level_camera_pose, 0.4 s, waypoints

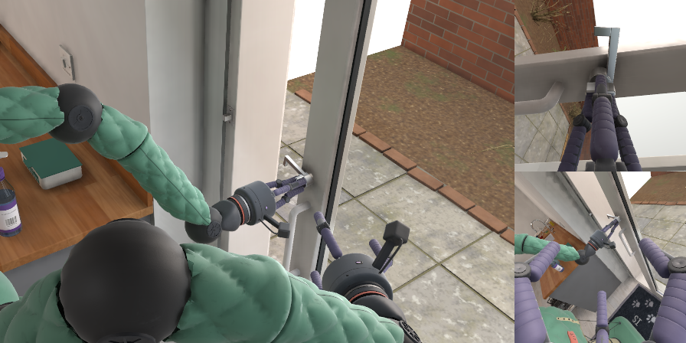R 159 625 662, -11 24 97, 99 -3 12, 102. L 145 821 1053, 80 0 60, -21 -93 28, 15. Camera 2041, 4 60 80, 100 -7 0
R540656416489524597599497512102 L536705513580500560479407528015

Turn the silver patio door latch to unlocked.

L536706514580501560529411464000
